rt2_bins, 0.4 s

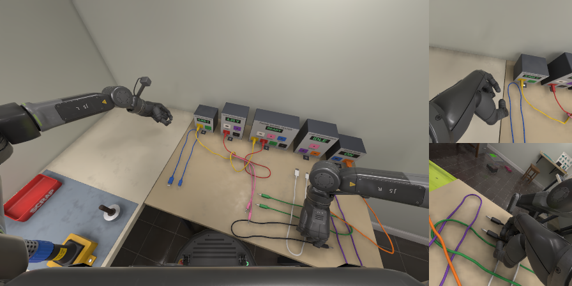R 173 -322 799, 1 -15 -99, -97 25 -5, 5, tips 18 33 106, 18 61 108, 6 43 74, -10 40 66, -22 39 59. L 566 187 912, -23 -64 -74, -94 -6 34, 9, tips 18 -30 107, 18 -64 108, 7 -44 75, -10 -40 66, -21 -39 59. Base. Head 0 50. Camera 86 0 1383, 61 0 -79, 0 -100 0

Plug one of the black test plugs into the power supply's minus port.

0 128 128 128 128 128 128 255 129 132 128 129 124 128 128 128 128 128 128 128 128 128 128 128 128 128 128 128 128 231 128 128 128 128 128 128 128 128 128 128 128 128 128 128 128 128 128 128 128 128
